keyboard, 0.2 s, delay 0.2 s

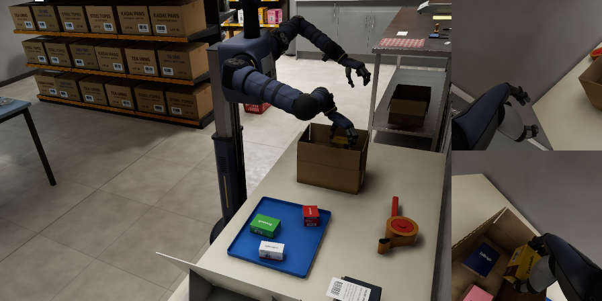R 431 813 1432, -7 99 -13, 89 0 -46, 68, tips 15 5 125, 21 88 125, 4 88 125, -13 88 122, -28 85 109. L 581 674 1732, 25 94 -23, -71 34 62, 50, tips 15 -14 125, 24 -79 125, 6 -79 125, -10 -40 66, -21 -39 60. Base. Camera 1786, -4 49 87, 100 9 0

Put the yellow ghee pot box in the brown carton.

R> d2 f38 s5 x15
